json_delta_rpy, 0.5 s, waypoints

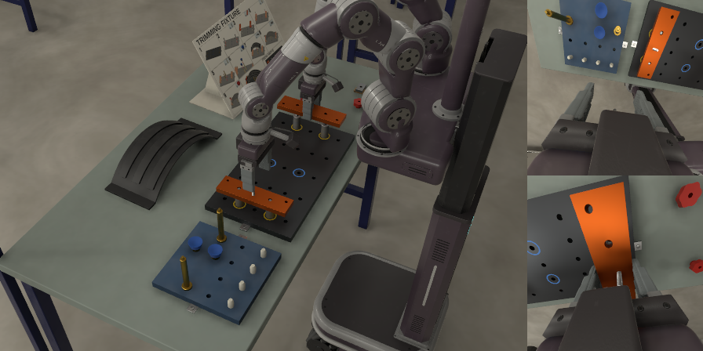R 371 -103 109, 0 0 -100, 0 -100 0, 58. L 296 423 301, 0 0 -100, 1 -100 0, 74. Base. Camera -200 1361 1320, 33 -64 -69, -89 -45 0

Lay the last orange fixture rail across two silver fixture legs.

{"right": {"position": {"x": -1.5, "y": -1.5, "z": -11.5}, "rotation": {"roll": -0.3, "pitch": 0.5, "yaw": 0.0}, "grip": 0.49}, "left": {"position": {"x": -0.2, "y": 0.3, "z": -0.1}, "rotation": {"roll": 0.1, "pitch": 0.0, "yaw": 0.0}}}
